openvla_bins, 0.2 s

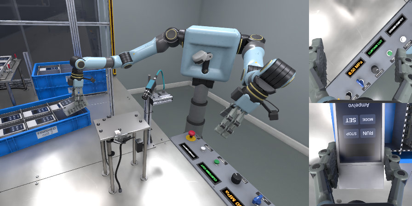R -471 -12 1065, -20 92 35, -65 -39 65, 69. L 234 75 627, -48 68 56, 37 -42 83, 104. Camera 1486, 5 -88 -47

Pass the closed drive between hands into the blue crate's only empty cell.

128 128 128 128 128 128 144 128 128 128 128 128 128 255
